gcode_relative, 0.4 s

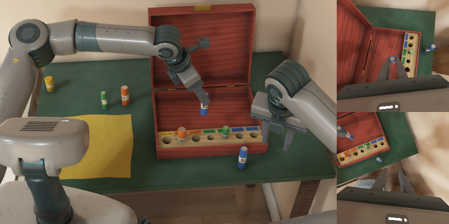R 446 -402 199, 26 -5 -97, -19 -98 0, 42. L 635 -183 134, 26 -36 -89, -81 -59 0, 21. Base. Camera -362 -330 1044, 70 18 -70, 24 -97 0

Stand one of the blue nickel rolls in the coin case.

T2 G91 G1 X-26.5 Y-86.1 Z-4.9 A-0.2 B0.0 C-4.9 S0.0
